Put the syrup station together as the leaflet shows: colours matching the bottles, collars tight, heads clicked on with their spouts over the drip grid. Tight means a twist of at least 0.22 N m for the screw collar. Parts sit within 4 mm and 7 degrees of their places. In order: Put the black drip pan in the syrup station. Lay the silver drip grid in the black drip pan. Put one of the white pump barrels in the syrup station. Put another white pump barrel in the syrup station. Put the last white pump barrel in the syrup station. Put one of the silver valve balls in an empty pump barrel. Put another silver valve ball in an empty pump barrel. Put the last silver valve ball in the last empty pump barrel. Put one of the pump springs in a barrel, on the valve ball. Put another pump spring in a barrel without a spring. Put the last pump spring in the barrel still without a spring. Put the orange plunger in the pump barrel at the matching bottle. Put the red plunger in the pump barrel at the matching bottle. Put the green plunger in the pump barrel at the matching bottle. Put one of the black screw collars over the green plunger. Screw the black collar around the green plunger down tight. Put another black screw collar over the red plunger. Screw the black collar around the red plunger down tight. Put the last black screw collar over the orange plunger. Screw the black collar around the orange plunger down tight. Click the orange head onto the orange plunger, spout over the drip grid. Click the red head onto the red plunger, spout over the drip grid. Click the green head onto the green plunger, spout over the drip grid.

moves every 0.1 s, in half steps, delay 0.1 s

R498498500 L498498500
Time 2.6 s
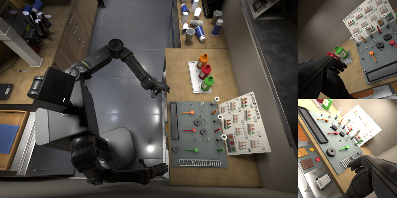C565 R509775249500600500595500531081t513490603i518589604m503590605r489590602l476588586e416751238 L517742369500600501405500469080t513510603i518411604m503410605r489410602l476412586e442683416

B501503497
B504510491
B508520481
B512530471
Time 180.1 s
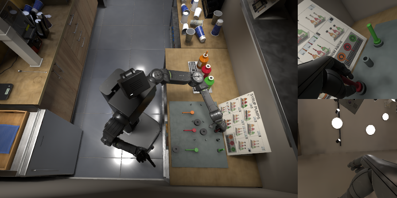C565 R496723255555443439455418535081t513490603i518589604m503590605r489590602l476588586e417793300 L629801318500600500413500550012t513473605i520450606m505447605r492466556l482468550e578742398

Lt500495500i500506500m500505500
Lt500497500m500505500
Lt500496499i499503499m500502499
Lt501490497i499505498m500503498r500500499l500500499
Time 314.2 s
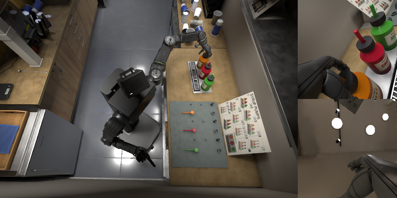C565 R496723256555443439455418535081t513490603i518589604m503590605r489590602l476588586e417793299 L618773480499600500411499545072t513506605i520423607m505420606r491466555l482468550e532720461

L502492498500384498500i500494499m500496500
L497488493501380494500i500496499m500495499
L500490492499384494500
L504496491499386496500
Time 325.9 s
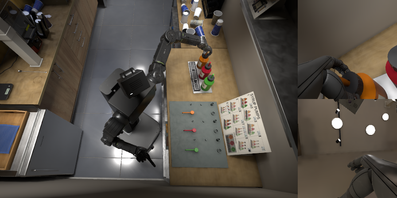C565 R496723256555443439455418535081t513490603i518589604m503590605r489590602l476588586e417793300 L620774479500600499405499470046t513490604i520433605m505431605r492466551l483467546e528705461

L496498499500558500500
L496498499500572500500t498479497i500510499r500499498l500499498
L496498499500576500500
L496500499500568500500t492481497r500499498
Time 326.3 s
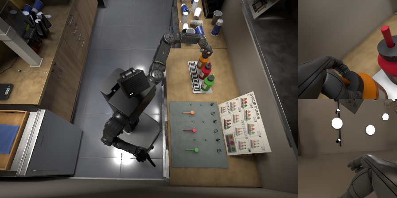C565 R496723256555443439455418535081t513490603i518589604m503590605r489590602l476588586e417793300 L620774480499600499400499502044t520489605i519432605m504432605r492466549l482466544e527712462

L496500499500556500500t488481496i500511499l500499499
L498500502502536500500t486482496r500499499
Lt485482496i500508499
Lt484482496m501510498r500499499
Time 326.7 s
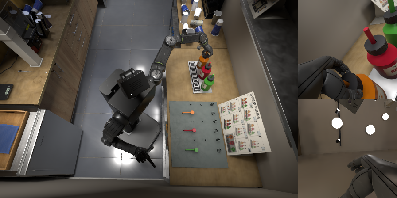C565 R495723255555443439455418535081t513490603i518589604m503590605r489590602l476588586e417793300 L620773478499600499405500532041t522488604i520435605m504433605r492465548l482465543e531719461

hold
Lt484484496i499505499m501509498
L498498508t490489499i499504500m501506499
Lt496497500i500501500m500502500
L498494508500500500500t500501500i500499500m500499500
L497484505500492500500t499501500i500499500m500499500
L497472503500484500500t499502500i500499500m500498500
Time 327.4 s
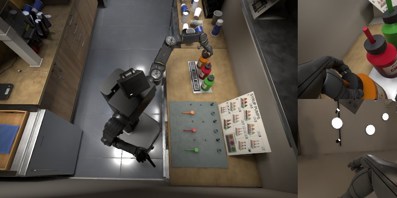C565 R496723255555443439455418535081t513490603i518589604m503590605r489590602l476588586e417793300 L620773479499600499406499533044t523489604i521434605m505431605r492464547l482465543e532719461

L496454501502472498500t498502500i500499500m500498500
L496440499502464498500t497505500i499494500m500494500r500500501l500500501
L497430497500456498500t494507500i499492500m500494500r500501503l500501503
L498428491500456498500t493505500i499494500m500496500r500503504
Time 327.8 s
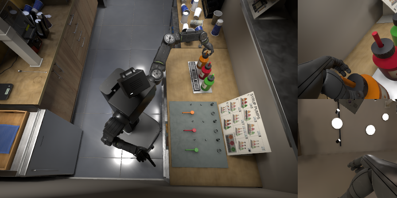C565 R496723256555443439455418535081t513490603i518589604m503590605r489590602l476588586e417793300 L620767480499600500402499519050t522492604i521430606m505428605r492464547l482465543e528715462

L492428472500466498500t494503500r500501505l501502504
L485430446502480498500t496501500m501500500l500500503
L472440414502498498500r500501503
L458456393505512497500t498500500r500500502l500500501
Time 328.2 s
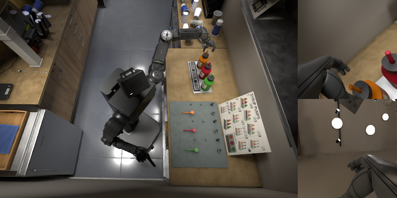C565 R496723256555443439455418535081t513490603i518589604m503590605r489590602l476588586e417793300 L619755476500600500400500498060t514497605i520425606m505424605r492466552l482467547e523706462

L446488382505522497500r500500502l500500501
L438514380504526499500l501501502
L434536381504526499500l500500501
L433544383504524499500
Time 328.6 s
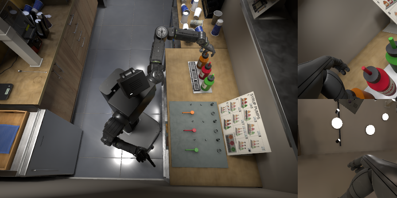C565 R495723256555443439455418535081t513490603i518589604m503590605r489590602l476588586e417793300 L611751457502600504400502506060t513497605i520425606m506424605r492466555l482467549e513699462

L433548385504524499500l500500501
L433548383504524501500e480490498
L436550382504524501500e492500500
L442550379504524499500e507510504
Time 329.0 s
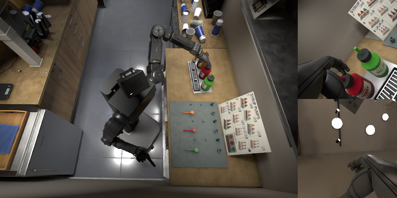C565 R495723256555443439455418535081t513490603i518589604m503590605r489590602l476588586e417793300 L600759438504600508402502520060t513497605i520425606m506424605r492466555l482467550e507695462

L451552377504526499500e525522505
L462554375504526499500
L472556373504526499500
L482556373504524499500
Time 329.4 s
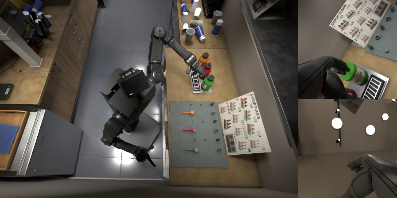C565 R495723256555443439455418535081t513490603i518589604m503590605r489590602l476588586e417793300 L592768417506599511406502534060t513497605i520425606m506424605r492466555l482467550e511698462

L491556373504524499500
L497556372504524499500
L495558372505524497500
L491558373505522497500
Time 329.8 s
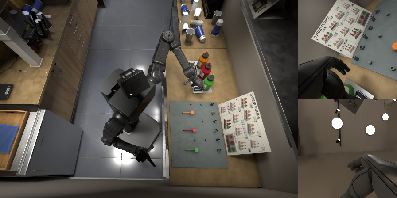C565 R495723256555443439455418535081t513490603i518589604m503590605r489590602l476588586e417793300 L590778396509599513412502547060t513497605i520425606m506424605r492466555l482467550e528708461

L484558376505522497500
L480558377505524497500
L472556381505524497500
L469552389505522497500
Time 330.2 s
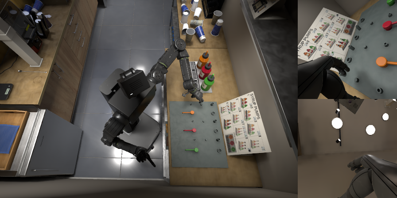C565 R496723256555443439455418535081t513490603i518589604m503590605r489590602l476588586e417793300 L589788374512598515419501559060t513497605i520425606m506424605r492466555l482467550e549720452

L472542410504516499500
L477530436502512498500
L485516464
hold
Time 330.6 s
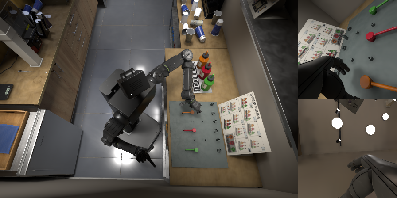C565 R496723255555443439455418535081t513490603i518589604m503590605r489590602l476588586e417793300 L585796358514598516426500567060t513497605i520425606m506424605r492466555l482467550e561731440

hold
hold
hold
L499520504t500497500i500502500m500503500e503498497
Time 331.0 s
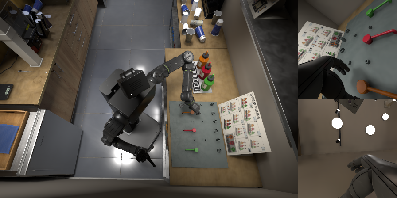C565 R496723256555443439455418535081t513490603i518589604m503590605r489590602l476588586e417793300 L584797356515598516427500568060t513497605i520425606m506424605r492466555l482467550e562733438

L499540506502500500500t500495500i500504500m500505500
L499552506i500504500m500505500
L497550503t500495500i500504500m500505500
L498536502t500496500i500504500m500505500
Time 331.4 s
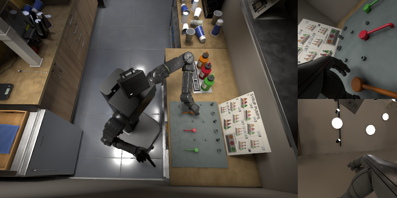C565 R496723255555443439455418535081t513490603i518589604m503590605r489590602l476588586e417793300 L584804356515597517427499568052t513493605i520428606m506429605r492466555l482467550e563734437

L498522502t500496500i500504500m500505500
L498508500t500496500i500505500m500505500
L498502500t500496500i500505500m500505500
Lt500496500i500505500m500506500
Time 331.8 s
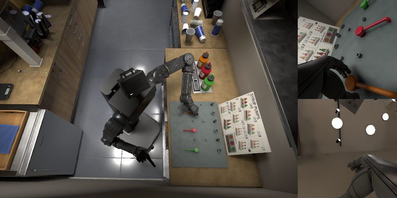C565 R496723255555443439455418535081t513490603i518589604m503590605r489590602l476588586e417793300 L584808357515597517427499568041t513488605i520434606m506435605r492466555l482467550e563736436

Lt500496500i500506500m500506500
Lt500496500i500506500m500506500
Lt500496500i500506500m500506500
Lt500496500i500506500m500506500
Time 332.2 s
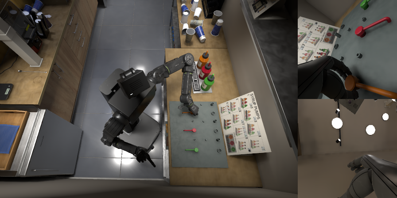C565 R496723255555443439455418535081t513490603i518589604m503590605r489590602l476588586e417793300 L584808357515597517427499568030t513484605i520441606m505442606r492466555l482467550e563736436

Lt500499500i500502500m500501500
Lt501489497i499506498m500505497r500500499l500500499
Lt502477494i498511497m499510495r500500498l500500498
L496492501t503470489i498515495m499515493l501500498
L498482500t502472490m499514494r500500498l501500498
